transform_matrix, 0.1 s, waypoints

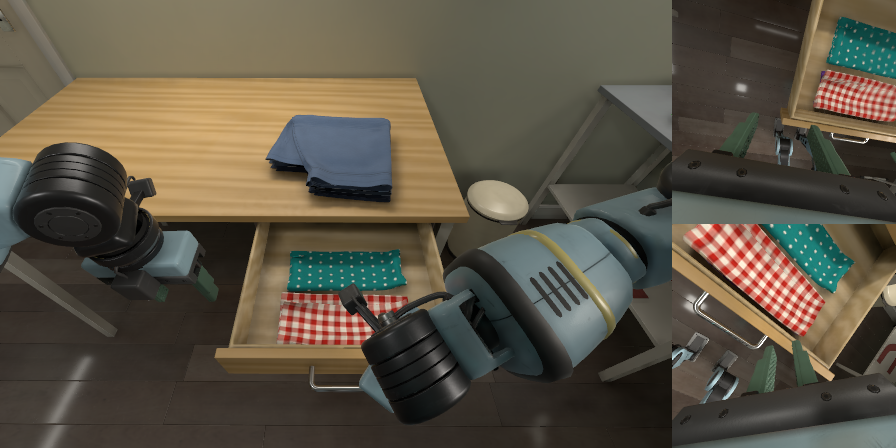R 362 -87 809, 36 -10 -93, 74 -58 35, 23. L 418 218 884, 8 -6 -99, -2 -100 6, 66. Base. Head 0 49. Camera 202 0 1278, 66 0 -75, 0 -100 0
right matrix: 0.570 0.737 0.364 0.362 0.810 -0.578 -0.098 -0.087 0.138 0.351 -0.926 0.809; gripper: 0.023
left matrix: 0.997 -0.020 0.080 0.418 -0.015 -0.998 -0.064 0.218 0.081 0.063 -0.995 0.884; gripper: 0.066
base: 0.000 0.000 0.000
head: 0.001 0.850

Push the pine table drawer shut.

right matrix: 0.448 0.787 0.425 0.349 0.886 -0.455 -0.090 -0.074 0.123 0.416 -0.901 0.805
left matrix: 0.998 -0.018 0.055 0.412 -0.014 -0.998 -0.063 0.230 0.056 0.063 -0.996 0.891; gripper: 0.072
head: 0.003 0.845
